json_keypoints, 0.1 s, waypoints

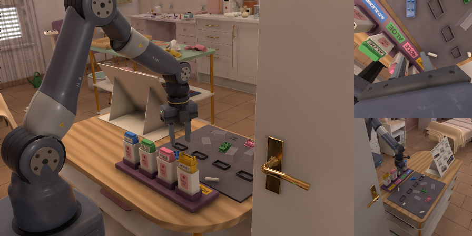R 517 -39 144, 0 0 -100, 89 -45 0, 41. Base. Camera -258 -742 647, 68 63 -38, 66 -75 -5
{"arm": {"points": [516.9, -38.1, 263.7, 489.5, -24.9, 143.6, 544.1, -52.2, 143.7]}, "base": [0.0, 0.0, 0.000]}

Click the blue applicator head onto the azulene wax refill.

{"arm": {"points": [533.9, -13.7, 246.3, 508.1, 1.8, 126.2, 560.9, -29.1, 126.4]}, "base": [0.5, 0.4, 0.001]}
